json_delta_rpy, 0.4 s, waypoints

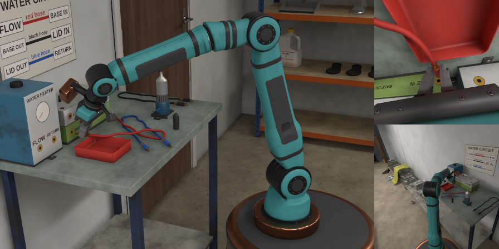R 781 212 46, 40 -20 -90, 32 94 -8, 14. Camera 280 1779 721, 9 -92 -38, -100 -8 -2

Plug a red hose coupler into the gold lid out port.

{"arm": {"position": {"x": 6.1, "y": -6.4, "z": -2.3}, "rotation": {"roll": -0.3, "pitch": -1.7, "yaw": -0.1}, "grip": 0.00}}
